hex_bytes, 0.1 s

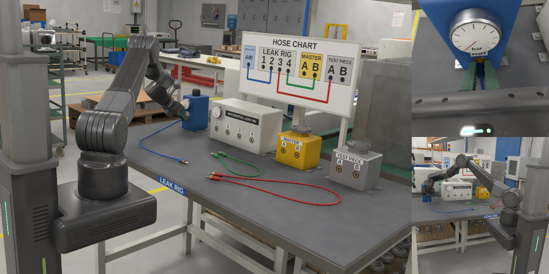R -80 484 1951, 57 64 51, 67 0 -74, 13. Base. Camera 549, 1 28 96, 100 -5 0

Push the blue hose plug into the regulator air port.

8008057FB7FB807809FFF800800800
